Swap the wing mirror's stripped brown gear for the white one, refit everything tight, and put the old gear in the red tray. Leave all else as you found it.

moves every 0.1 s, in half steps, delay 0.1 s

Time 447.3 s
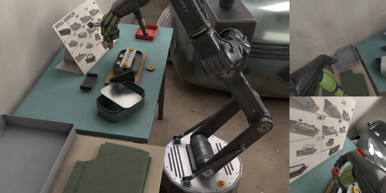C539 R451719631500600500493500600019t515529624i524562625m506563625r490542557l478542551e506643652 L486612457501600500600499509096t515512623i521394624m504394625r487393622l472396602e553622443

R544460470500440500500m500489496e530458537
R559482456500418500500t501521493i498490497
R568494450500406500500r500501500
R568498450499404498500e541508558
R562500453497412499500e540518557
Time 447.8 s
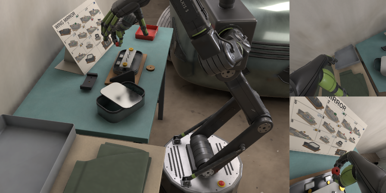C539 R465712620499600501431499573019t515529624i523562625m506563625r490543556l478542551e514634663 L486612457501600500600499509096t515512623i521394624m504394625r487393622l472396602e553622443

R554500459497422499500
R545504467500436500500
R535512476500452500500
R522516486497472499500e513526520
R511518495497488499500e506530513
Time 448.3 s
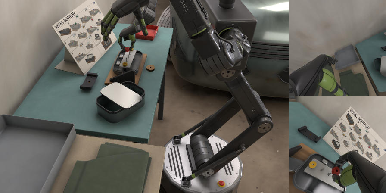C539 R477714610499600501402499520019t515529624i523563625m506563625r490543556l478542551e523637673 L486612458501600500600499509096t515512623i521394624m504394625r487393622l472396602e553622443

R504514498e500518504
R501506502
hold
R503498501
hold
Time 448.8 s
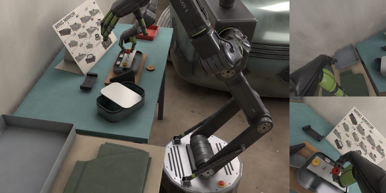C539 R477717610500600500402500518019t515529624i523563625m506564625r490543556l478542551e524642675 L486612457501600500600499509096t515512623i521394624m504394625r487393622l472396602e553622443

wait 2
R501498502
hold
R501502502
R501506502
R501508502
R501508502
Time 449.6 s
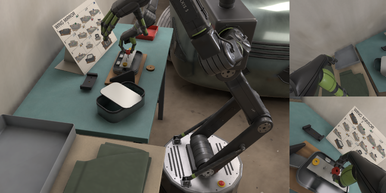C539 R477718610500600500402500518019t515529624i523563625m506564625r490543556l478542551e523642675 L486612457501600500600499509096t515512623i521394624m504394625r487393622l472396602e553622443

R503508501
R503508501m499488495
R503508501
R501508502
R501508502
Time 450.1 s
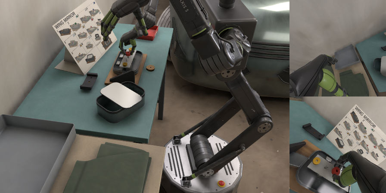C539 R477721610500600500402500518019t515529624i523562625m506563625r490543556l478542551e523643675 L486612457501600500600499509096t515512623i521394624m504394625r487393622l472396602e553622443

R503498501
hold
hold
hold
hold
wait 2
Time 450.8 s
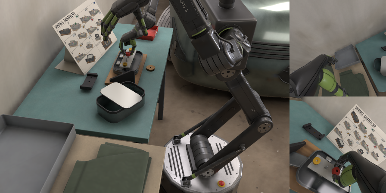C539 R477721610500600500402500518019t515529624i523562625m506563625r490543556l478542551e523644675 L486612457501600500600499509096t515512623i521394624m504394625r487393622l472396602e553622443

R500500500
hold
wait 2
R501502502
hold
R502500504
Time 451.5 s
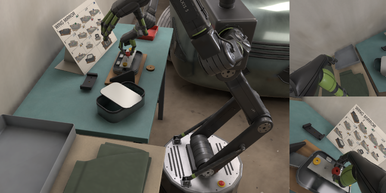C539 R477721610500600500402500518019t515529624i523562625m506563625r490543556l478542551e523644675 L486612457501600500600499509096t515512623i521394624m504394625r487393622l472396602e553622443

hold
hold
R504502505
Rt500521493i499491497
R505500502
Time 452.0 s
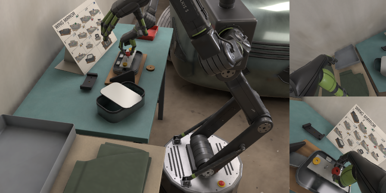C539 R477721610500600500402500518019t515529624i523562625m506563625r490543556l478542551e523644675 L486612457501600500600499509096t515512623i521394624m504394625r487393622l472396602e553622443

R504498498
R505500498
R504500498
R503500497
R501502497
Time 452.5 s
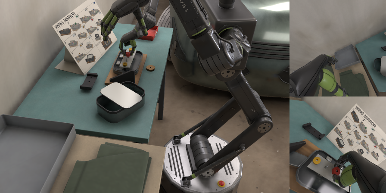C539 R477721610500600500402500518019t514529624i524562625m506564625r490543556l478542551e523644675 L486612458501600500600499509096t515512623i521394624m504394625r487393622l472396602e553622443

R501502497
R499500498500498500500
R498500501
R498500501500500500500
R499502503
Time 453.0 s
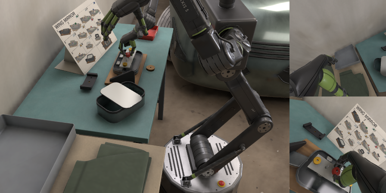C539 R477722610500600500402500517019t513529624i523562625m505564625r490543556l478542551e522644674 L486612458501600500600499509096t515512623i521394624m504394625r487393622l472396602e553622443

R500502504t503520493m500488494
R502502505
hold
R506500504
R504502500
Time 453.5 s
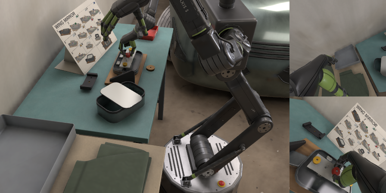C539 R477723611500600500402500518019t515529624i524562625m506563625r490543556l478542551e522645675 L486612457501600500600499509096t515512623i521394624m504394625r487393622l472396602e553622443

R504502498
hold
R502498499
hold
hold
hold
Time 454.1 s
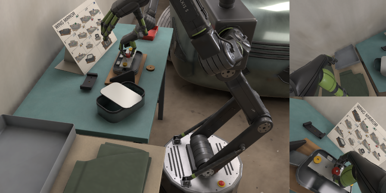C539 R477723610500600500402500518019t515529624i524562625m506563625r490543556l478542551e522645674 L486612458501600500600499509096t515512623i521394624m504394625r487393622l472396602e553622443

R503502501
R503506501
R503508501
R502506499
R502508499
R503508501
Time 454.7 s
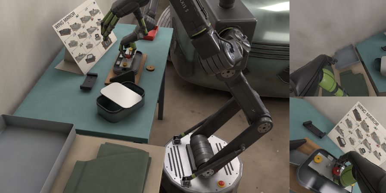C539 R477725610500600500402500518019t515529624i524562625m506563625r490543556l478542551e522646674 L486612458501600500600499509096t515512623i521394624m504394625r487393622l472396602e553622443

R503498501
hold
hold
hold
hold
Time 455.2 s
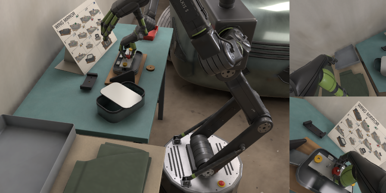C539 R477725610500600500402500518019t515529624i524562625m506563624r490543556l478542551e522646674 L486612458501600500600499509096t515512623i521394624m504394625r487393622l472396602e553622443

hold
Rt501520494m500489496
Rt500510498i499496499m500495498
Rt500499500i500501500m500501500
Rt500498500i500502500m500502500
Rt500496500i500504500m500504500
Rt501491500i500511500m500509500r500499502l500499502
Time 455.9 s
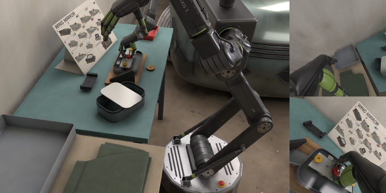C539 R477725610500600500402500518022t514527624i524563625m506565625r490543556l478542551e522646674 L486612458501600500600499509096t515512623i521394624m504394625r487393622l472396602e553622443

Rt501492500m500509500r500497504l500499503
Rt501495500i500508500r500498507l501498506
Rt500499500i500505500
Rr500500504l500500503
Ri500500501r500500502l500500502
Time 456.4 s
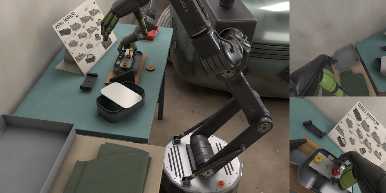C539 R477725610500600500402500518041t515519624i524575625m506575625r490541563l478540556e522646674 L486612457501600500600499509096t515512623i521394624m504394625r487393622l472396602e553622443

Rr500500502
Ri500498500r500500502
Rt500499500i500500499m500501500l501500501
R503486501
R503468501i500501500
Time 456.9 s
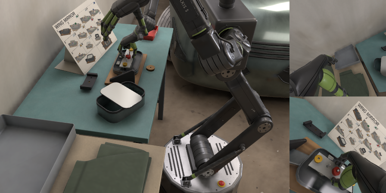C539 R477725610500600500402500518041t515519624i524575625m506575625r490541566l479539559e522646674 L486612457501600500600499509096t515512623i521394624m504394625r487393622l472396602e553622443

R500448500
R500436500
R487440490
R467454471t500498500i500501500m500502500
R444472453t500488500i500512500m500512500
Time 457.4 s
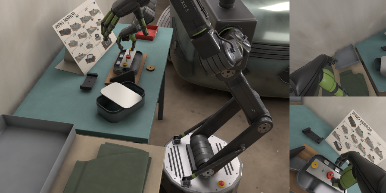C539 R475712608500600500402500518042t515518624i524576625m506576625r490541566l479540559e524641675 L486612458501600500600499509096t515512623i521394624m504394625r487393622l472396602e553622443

R426488436500498500500e443482429
R418496427
R417498425
R418498427
R418498427498498501500
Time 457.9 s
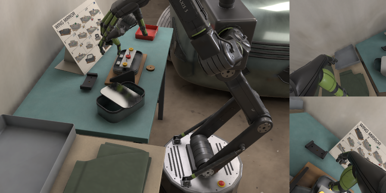C539 R454710590501600500401501517066t515507624i524587625m506587625r490541566l479540559e509637657 L486612457501600500600499509096t515512623i521394624m504394625r487393622l472396602e553622443

R418498429
R419500431
R430510441
R444526453
R463544470
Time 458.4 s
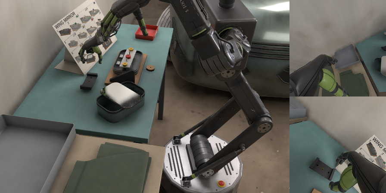C539 R433711572501600500401501516066t515506624i524588625m506587625r490541566l479540559e499642633 L486612457501600500600499509096t515512623i521394624m504394625r487393622l472396602e553622443

R481558487
R493562499501498502500
R499558503
R502546504
R503530503
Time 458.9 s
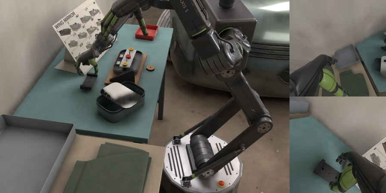C539 R429726568501600500401501515066t515506624i524588625m506587625r490541566l479540559e497652624 L486612457501600500600499509096t515512623i521394624m504394625r487393622l472396602e553622443

R503516503
R503506501
R501502502
hold
hold
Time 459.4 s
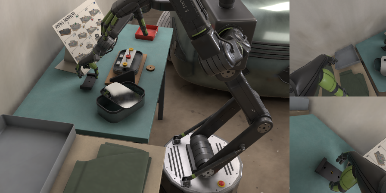C539 R429730568501600500401501515066t515506624i524588625m506587625r490541566l479540559e497655623 L486612457501600500600499509096t515512623i521394624m504394625r487393622l472396602e553622443

R503500503t500502500i500498500m500499500
R503512503499502503500t500506500m500498500
R503524503500504504500t500510500i500496500m500496500r500500498l500500499
R503528503t500500501i500499500m500499500r500499500l500500501
R502528504t500497500
R502522504501500502500t500495500r500500501
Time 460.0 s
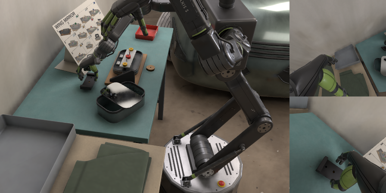C539 R429734568499600500401499517056t515513624i524584625m506585625r490540565l479540559e497657622 L486612457501600500600499509096t515512623i521394624m504394625r487393622l472396602e553622443

R503514501t500504500i500495500m500495501
R503508501
R502504504i500495500
R502500504t500499500i500499500m500495500
Rt500507499i500497500m500496499r500500499l500500499
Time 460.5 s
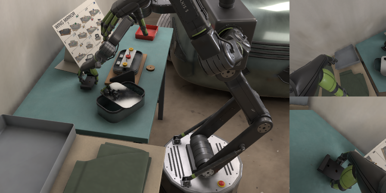C539 R429739569498600500401498517054t515512625i524581625m506581626r490540566l479540560e498660621 L486612457501600500600499509096t515512623i521394624m504394625r487393622l472396602e553622443

Rt501516498i499493499m500493498r500500497l500500497
Rt501524496i499490499m500491497
Rt501522497i499490499r500500497l501500497
Rt501523496i499488499m500489498r500500497l501501498
Rl501501498
Rr500500497l500500498
